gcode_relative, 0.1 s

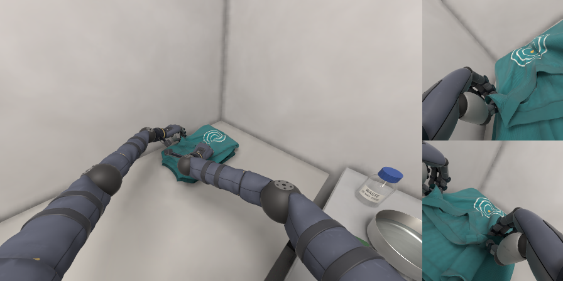R 696 139 896, 49 4 -87, 84 -30 45, 2, tips 17 45 120, 20 61 124, 4 62 124, -13 61 121, -27 63 110. L 823 276 897, 44 -21 -88, -76 44 -48, 2, tips 17 -46 118, 21 -60 123, 4 -64 123, -12 -65 122, -28 -67 110. Base. Head 8 36. Camera 137 13 1406, 80 11 -59, 14 -99 0

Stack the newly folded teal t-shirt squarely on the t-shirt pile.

T1 G91 G1 X0.0 Y0.0 Z0.0 A0.0 B0.0 C0.0 S0.0
T1 M100 (little) -0.3 -0.9 0.0
T2 G91 G1 X-0.8 Y1.5 Z-0.6 A0.0 B0.0 C0.0 S10.4
T2 M100 (thumb) 1.7 -15.1 -3.8
T2 M100 (index) 0.1 4.8 -0.9
T2 M100 (ring) 0.0 2.8 0.0
T2 M100 (little) 0.0 2.7 0.0
